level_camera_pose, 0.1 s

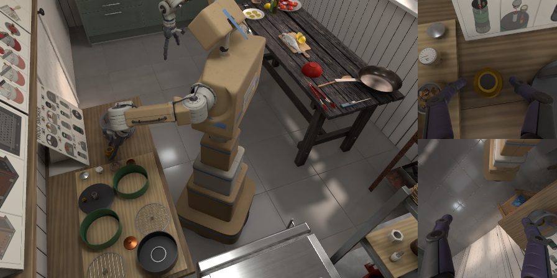R -183 911 1381, 0 100 0, -39 0 -92, 126, tips 0 -74 146, 0 74 147. L -489 1220 929, -54 83 -15, -24 2 97, 81, tips 0 49 146, 0 -48 146. Base. Camera 2148, 1 77 64, 100 -2 0
R454728595500600500461500408126t500500500i500500500 L378805482446583485476502597081t500500500i500500500 B500500500

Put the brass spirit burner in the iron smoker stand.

L378804482460591491480501598081i500501500
